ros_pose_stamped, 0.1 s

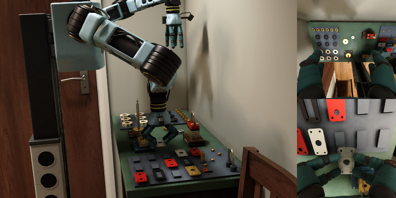R 308 -95 845, 0 0 -100, -100 5 0, 24, tips 19 -20 109, 19 20 109, -19 20 109, -19 -20 109. L 441 215 1193, 0 0 -100, 0 -100 0, 112, tips 19 66 131, 19 -66 131, -19 -66 131, -19 66 131. Base. Camera 99 -1387 1305, 13 97 -21, 99 -14 -5
right_pose: {position: {x: 0.3076, y: -0.0947, z: 0.8450}, orientation: {x: -0.689, y: 0.724, z: -0.001, w: 0.003}}
right_gripper: {position: 0.0238}
right_thumb: {thumb_x: 0.0186, thumb_y: -0.0200, thumb_z: 0.1089}
right_index: {index_x: 0.0186, index_y: 0.0199, index_z: 0.1089}
right_middle: {middle_x: -0.0186, middle_y: 0.0199, middle_z: 0.1089}
right_ring: {ring_x: -0.0186, ring_y: -0.0201, ring_z: 0.1089}
left_pose: {position: {x: 0.4414, y: 0.2151, z: 1.1930}, orientation: {x: 1.000, y: 0.000, z: -0.001, w: 0.000}}
left_gripper: {position: 0.1117}
left_thumb: {thumb_x: 0.0186, thumb_y: 0.0661, thumb_z: 0.1310}
left_index: {index_x: 0.0186, index_y: -0.0661, index_z: 0.1310}
left_middle: {middle_x: -0.0186, middle_y: -0.0661, middle_z: 0.1310}
left_ring: {ring_x: -0.0186, ring_y: 0.0661, ring_z: 0.1310}
base: {forward: 0.0000, left: 0.0000, turn_left: 0.000}

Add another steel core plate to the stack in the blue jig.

right_pose: {position: {x: 0.2848, y: -0.0460, z: 0.8776}, orientation: {x: -0.697, y: 0.718, z: 0.000, w: 0.002}}
right_gripper: {position: 0.0089}
right_thumb: {thumb_x: 0.0186, thumb_y: -0.0141, thumb_z: 0.1059}
right_index: {index_x: 0.0186, index_y: 0.0109, index_z: 0.1039}
right_middle: {middle_x: -0.0186, middle_y: 0.0119, middle_z: 0.1039}
right_ring: {ring_x: -0.0186, ring_y: -0.0111, ring_z: 0.1039}
left_pose: {position: {x: 0.4415, y: 0.2157, z: 1.1928}, orientation: {x: 1.000, y: 0.000, z: 0.000, w: 0.000}}
